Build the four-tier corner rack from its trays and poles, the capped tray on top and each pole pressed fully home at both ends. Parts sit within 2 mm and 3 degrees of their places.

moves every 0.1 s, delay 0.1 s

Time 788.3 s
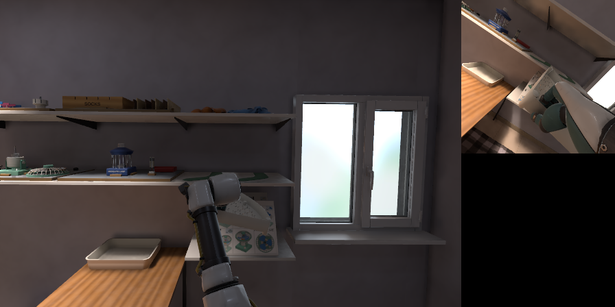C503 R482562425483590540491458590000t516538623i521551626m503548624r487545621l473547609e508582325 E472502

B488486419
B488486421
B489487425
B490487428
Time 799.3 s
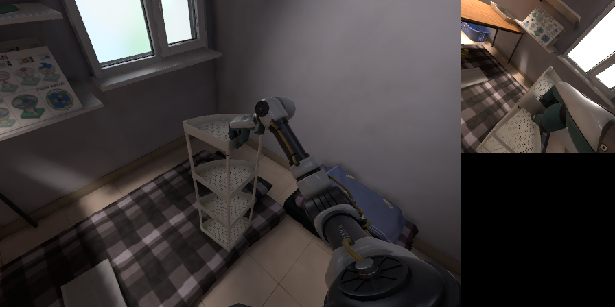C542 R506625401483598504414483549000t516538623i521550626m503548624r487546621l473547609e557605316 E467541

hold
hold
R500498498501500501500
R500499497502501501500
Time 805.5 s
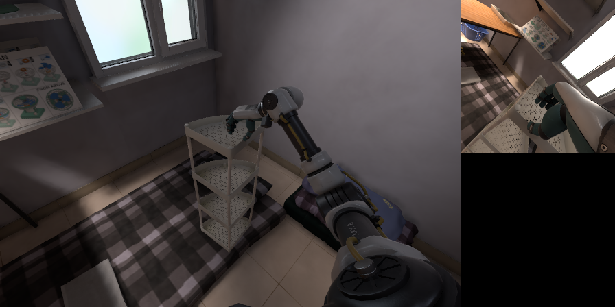C542 R508613402482597514413477544040t515519625i521575625m504574625r488575621l472576609e563601316 E467541

hold
hold
R499498498
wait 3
R502491505502500499500t500507500i500495500m500495500r500496500l500495500
R505483512503501498500
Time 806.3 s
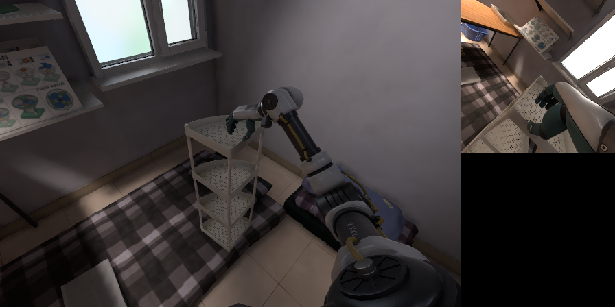C542 R508613402482597515413477544037t515520625i521573625m504573625r488574621l472575609e563601317 E467541

R505474521504503499500t500507499i500495500m500495500r500496500l501495500
R500470526504503500500t500506499i500495500m500495500r500496500l501495500
R487471528502504504500t500504500i500495500m500495500r500496500l500495500
R472480527499504507500t500503500i500495500m500495500r500496500l500495500
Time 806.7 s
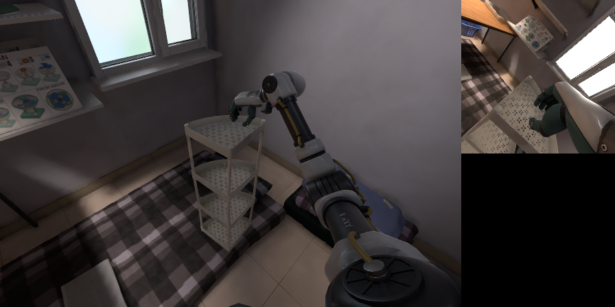C542 R508602413482596520415474547022t515529624i521566625m504566625r488568621l473568609e553596324 E467541

R467503522495506506500t500503500i500495500m500495500r500496500l500495500
R470523516493508503500t500504500i500495500m500495500r500496500l500495500
R484534509494509499500i500495500m500495500r500496500l500495500
R498534505497508496500t499504500i500495500m500495500r500496500l500495500
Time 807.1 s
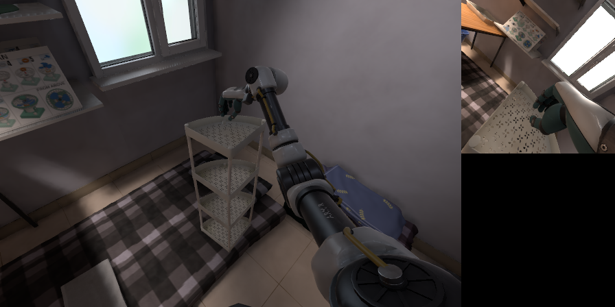C542 R497609421479597514422475557012t516533624i521560625m504560625r488563621l472561609e539594327 E467541

R505529502499505496500t499504500i501495500m500495500r500496500l500495500
R503523500499503498500t500504500i501494500m500495500r500496500l500495500
R501519499500502498500t500504500i500494500m500495500r500496500l500495500
R500518499t500504500i500495500m500496500r500496500
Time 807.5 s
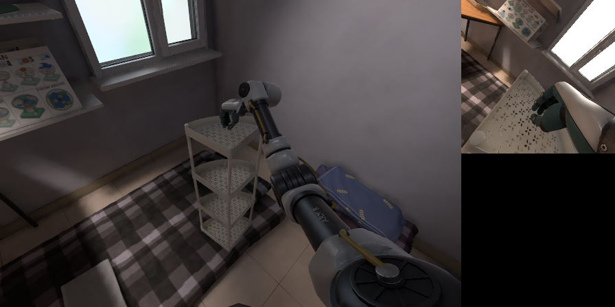C542 R499620422483598513424479562001t515537624i521553626m504553625r488558621l472555609e537597326 E467541

R500517499t500504500m500497500r500496500
R500518498t500505500r500496500
R500517498t501508497i499494498m500497499r500496500
R500515498t502516494i499490496m500496498
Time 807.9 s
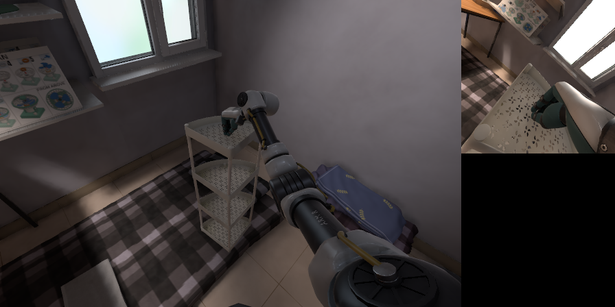C542 R499628422484598513424479562000t515541624i521551626m504550625r488553621l472553609e537599324 E467541

R500509498t502517493i499490496m500496498r500498500
Rt502513495i499492496
Rt501504499i499497499m500499500
Rt500501499i499498499m501500500
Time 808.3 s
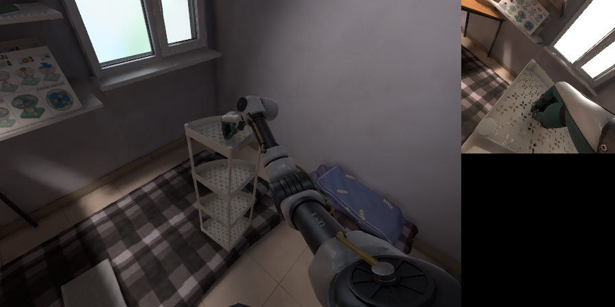C542 R499631422484598513424479562000t515544624i522552626m504549625r488551621l472553609e537600324 E467541

Rt500501499
Ri500497499
hold
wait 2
R500500499
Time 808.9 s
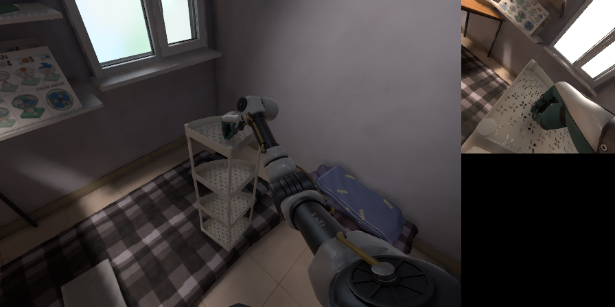C542 R499631422484598513424479562000t514542623i522551626m505550625r488551621l472553609e537600324 E467541

R500503499
R499504498
R499504498
R500505498t502514495i499491496m500496498
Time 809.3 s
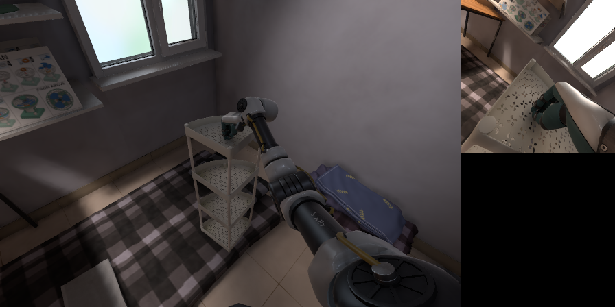C542 R499632422484598514424479562000t515543623i522552626m504550625r488551621l472553609e536600324 E467541

R500506498t504526487i498484492m500493496
R499507498499499500500t505530483i497480491m500491495
R499507498i499480490
R500508498t506528484
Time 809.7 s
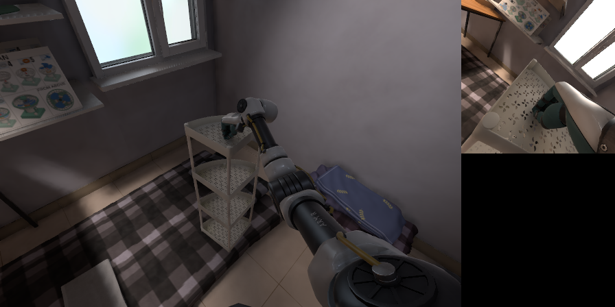C542 R499633423483598514424478561000t513547621i520552626m503548624r488551621l472553609e536600325 E467541

R501509498i499479490
R501510498
hold
hold
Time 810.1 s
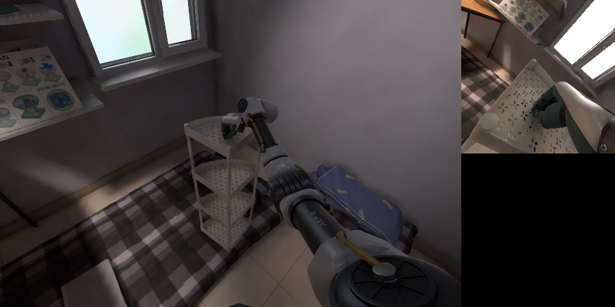C542 R499633423483597514424478561000t513548621i521551626m503548624r488551621l472553609e536599325 E467541

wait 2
Rt505520490i499484493m502495498
Rt503512494i500489495m502497499
Rt502504498i502493498m501499500
Rt502505498
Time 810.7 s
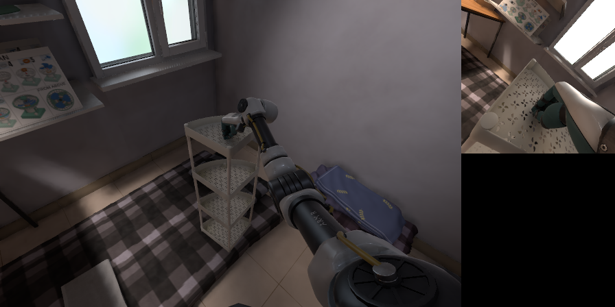C542 R499633423483597514424478561000t514547622i522552626m504549624r488551621l472553609e536599325 E467541

R500509497t503518491i498486494m500495498
Rt505527484i496480490m501492496
hold
Rt505525485
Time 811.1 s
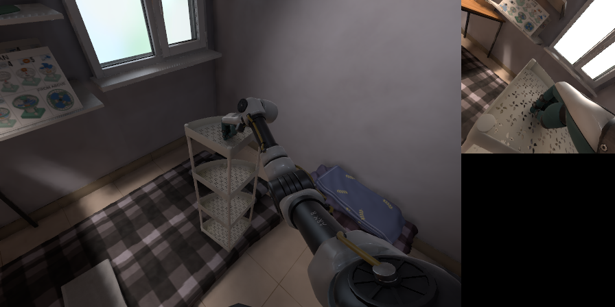C542 R499633423483597514424478561000t514550620i522549625m503548624r488551621l472553609e536599325 E467541

Rt506525486
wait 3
Rt505521487i498484492m501493497
Rt503513492i499489495m501496498
Rt502505497i500493498m501498500
Rt501497500i500499500m501500501
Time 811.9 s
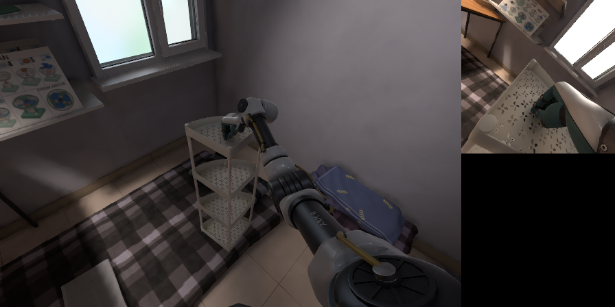C542 R499633423483597514424478561000t514550620i524548625m503549624r488551621l472553609e536599325 E467541

Rt499493501i499502501m500501502
Ri500501500
Rm499502502
Rm499503502
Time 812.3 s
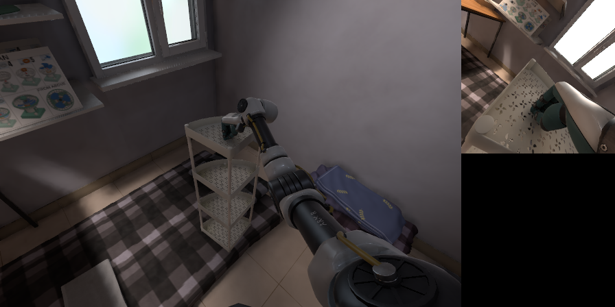C542 R499633423483598514424478561000t514546620i523550626m503547624r488551621l472553609e536599325 E467541

hold
Rt498496500
Ri500501500
Rt498496501
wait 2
R500506497
R500503497
R500500498
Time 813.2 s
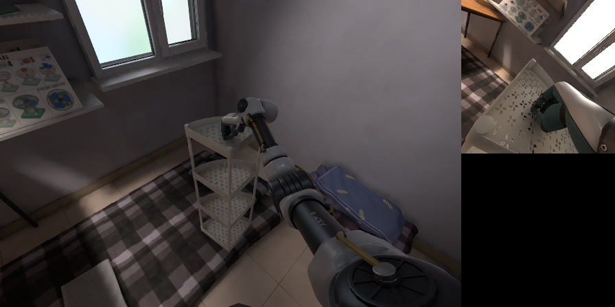C542 R499633423483598514424478561000t514545620i523551625m503547624r488551621l472553609e536600325 E467541

R500497498t499496501
R500493498
R500489497m499503502
R500480498
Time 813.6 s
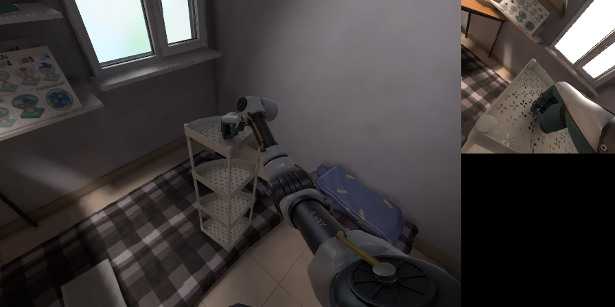C542 R499631422484598513424479561000t513542621i523552626m502550626r488551621l472553609e536599324 E467541

R500473498t499493502i500501501m500501501
R500466498t500494502i499501501m501501500
R500465498i499500500
R500468498t501499501i499498499
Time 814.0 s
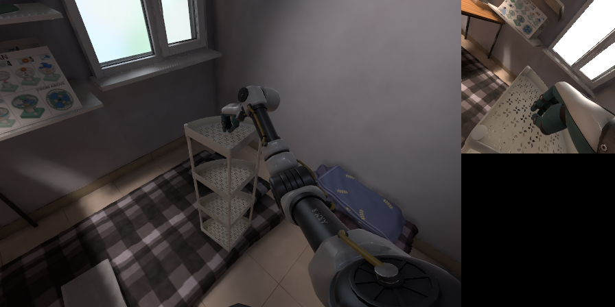C542 R499619422484598513424479561001t513536622i523552626m503551626r488551621l472553609e537596326 E467541

R500475499t501500501
R500486498t501498500i499498499m500499499
R500494498t502512496i498491497m501495498
Rt504525489i498485494m501492496
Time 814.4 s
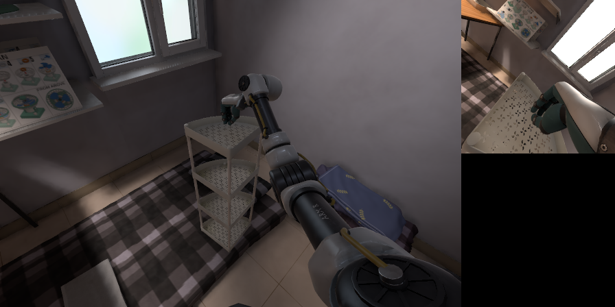C542 R499613422484598513424479561000t514538622i521548625m503550625r488551621l472553609e536594327 E467541

Rt505530486i498483491m501491495
R499499499t503520491i496489494m501495497
R499507499t502508497i497496498m501497499
R499517498t502499500i501498500m501499500
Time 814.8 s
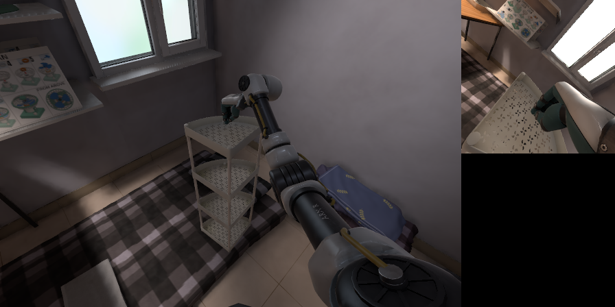C542 R499614422484598513424479561000t512547620i520548625m504549625r488551621l472553609e536595327 E467541

R500528497t502491502i503501501m500501500
R500531498t500491502m500501500
R500530498t500492502i500501501
R499522498
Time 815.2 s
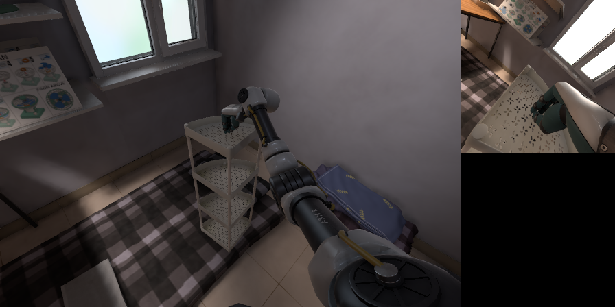C542 R499627422484598513424479561000t513539622i523550625m504550625r488551621l472553609e536598325 E467541

R499514498t502511496i499494497m500497498
R499507498t504525489i498487494m501493496
R500503498t505529485i498485492m501492496
R500502498t504519491i497493496m500495497
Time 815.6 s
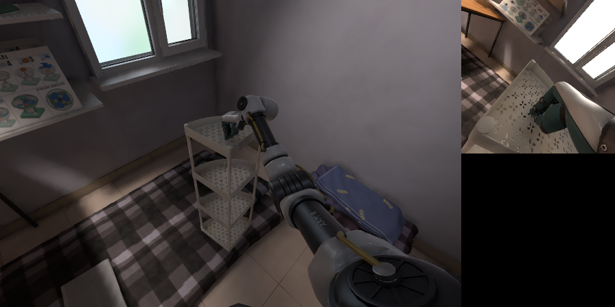C542 R499632422484598513424479561000t513545620i523543623m504549624r488551621l472553609e536600324 E467541

R500502499t502508496i499499499m500496498
R501502500500499500500t502499500i501502501m500498499
R501502500500498500500t500490503i500507503m501500501
R502503500
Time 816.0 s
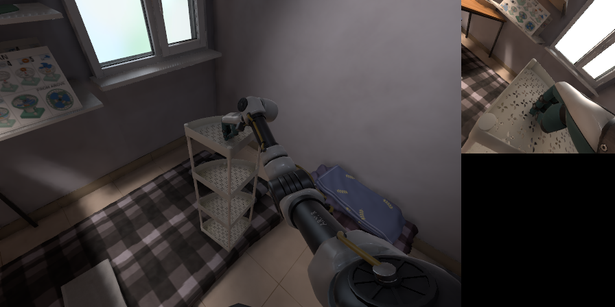C542 R499633423483598513423479560000t513544620i523547625m503549624r488551621l472553609e536599325 E467541

R501504499500499500500
R501505499i499500500
R500506498t501509497i498493497m500498499
Rt503521490i497486493m500495497
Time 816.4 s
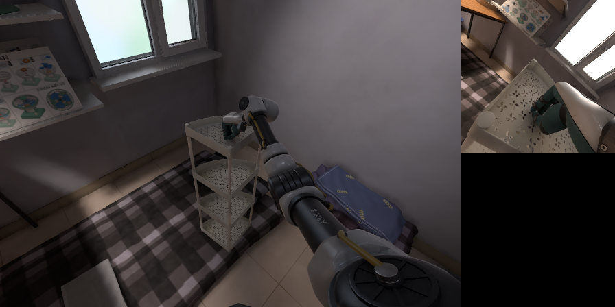C542 R499633424483598513422478559000t514541620i522549625m504548624r488551621l472553609e536598326 E467541

Rt504527486i498483491m501493496
Rt504524488i496486493
hold
Ri500485492
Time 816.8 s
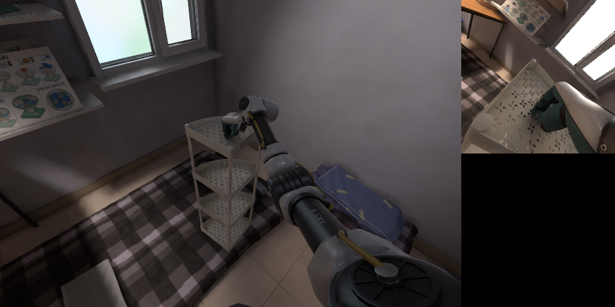C542 R499633424483598513422478559000t512547619i520546624m504550624r488551621l472553609e536598326 E467541

Rt506521489i500485492m501491496
Rt507521489
hold
Rt506518491i500488494m501492497
Rt504510495i501492497m501495499
Rt503502499i502497500m501497500
Rt501493501i502501501m500500501
Rt499490502i500504501m500501501
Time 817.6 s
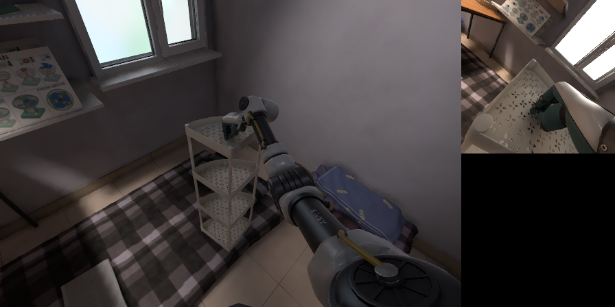C542 R499633424483598514422478559000t513546619i523547625m504549624r488551621l472553609e536598326 E467541

Rm499502502
Rt500492502i500503501
hold
Rt501502500i499498500m500500501
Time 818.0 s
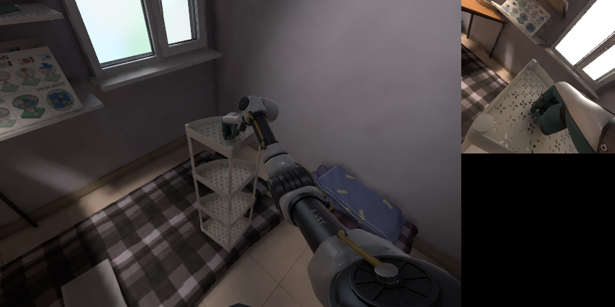C542 R499633424483598514422478559000t513540620i523550626m503549624r488551621l472553609e536598326 E467541

Rt502516495i498490496m501497499
Rt504527487i497483491m501493496
Rt505526487
Ri498485492
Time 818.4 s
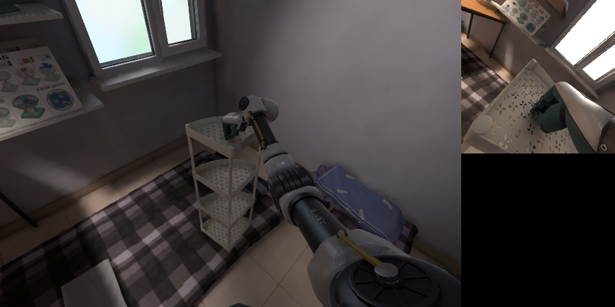C542 R499633424483598513422478559000t512546619i520548624m502548624r488551621l472553609e536598326 E467541

Rm502493497
hold
Rt507523489
R500504497i500483491m502492496
R500503497499501499500
Rt505515492i500487494m501494497
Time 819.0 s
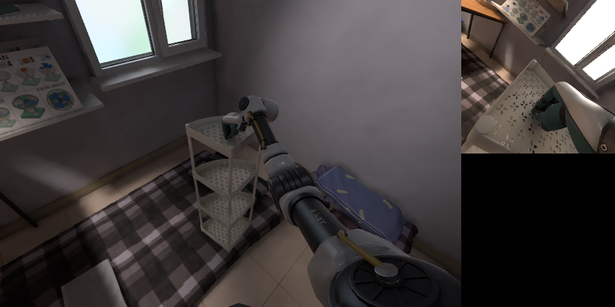C542 R499633423483598513423478560000t512547620i520548625m503550624r488551621l472553609e536598326 E467541

R499502498t504507496i500492497m501496499
Rt503498499i502497499m500498500
Rt502491502i503501501m500501502
R500501497
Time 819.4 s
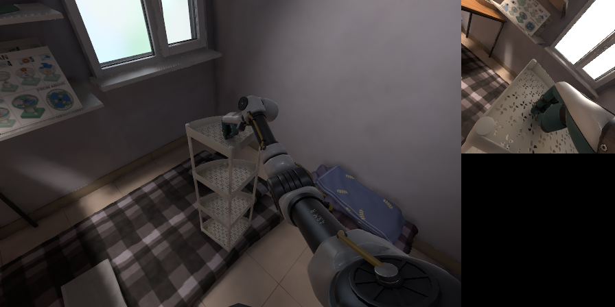C542 R499633423483598513423479560000t513543620i522549625m503549624r488551621l472553609e535598326 E467541

hold
Ri500499500m500502501
Rt501509497i499492497m500498499
Rt503522490i497485493m501495497
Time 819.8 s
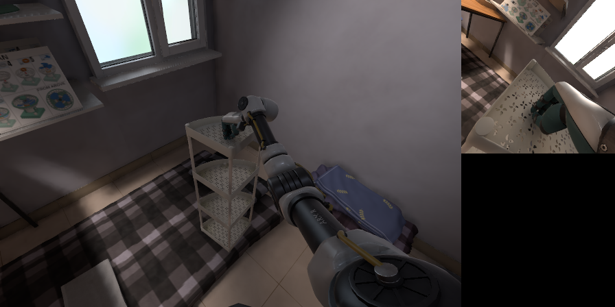C542 R499633423483598513423479560000t514540621i522548625m503549625r488551621l472553609e536598325 E467541

Rt504528486i498484491m501493496
Rt505526487i497487493
R500500498m501493496
R500499499500501500500i500486492
